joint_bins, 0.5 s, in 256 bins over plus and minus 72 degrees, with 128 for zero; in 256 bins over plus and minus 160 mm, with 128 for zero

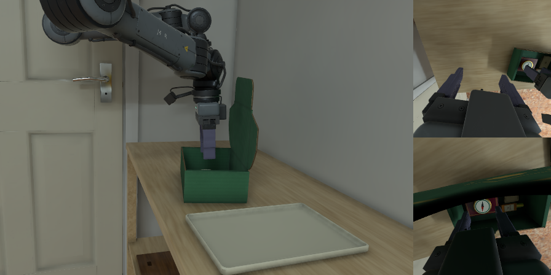R joints 7 1 -38 76 -7 -78 59, 398 -19 81, 7 -2 -100, -25 -97 0, 58. L joints 1 -1 -7 100 -8 -95 -4, 454 185 203, 11 -1 -99, -31 -95 -2, 84. Torso joints 668. Camera 81 -801 283, 36 91 -20, 93 -36 5

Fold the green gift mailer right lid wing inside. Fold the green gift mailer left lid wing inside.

127 128 128 130 128 127 128 158 128 131 120 129 154 128 108 64 128
